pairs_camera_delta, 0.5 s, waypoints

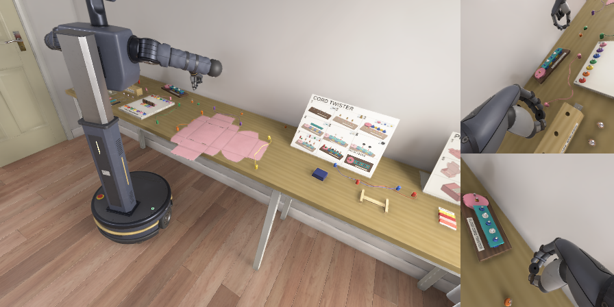R -260 -484 1699, -8 80 59, 18 -57 80, 18, tips 15 29 125, 24 63 125, 6 62 126, -10 41 60, -21 40 55. L -705 -574 1696, -8 80 59, -84 27 -47, 19, tips 15 -30 125, 24 -63 125, 6 -64 126, -9 -41 62, -21 -39 57. Base. Camera 723, 8 -81 -59

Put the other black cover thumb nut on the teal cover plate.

R: position x=-113 y=-51 z=+41 rotation rx=+2.0 ry=-19.3 rz=-13.9 grip=-15 thumb thumb_x=+0 thumb_y=+5 thumb_z=-1 index index_x=-1 index_y=-3 index_z=-1 middle middle_x=+0 middle_y=-3 middle_z=-1 ring ring_x=+0 ring_y=+0 ring_z=+0 little little_x=+0 little_y=+0 little_z=+0 | L: position x=+0 y=+0 z=+0 grip=-15 thumb thumb_x=+0 thumb_y=-3 thumb_z=-1 index index_x=+0 index_y=+2 index_z=-1 middle middle_x=+0 middle_y=+2 middle_z=+0 ring ring_x=+0 ring_y=+0 ring_z=+0 little little_x=+0 little_y=+0 little_z=+0 | base forward=+0 left=+0 turn_left=+0.0
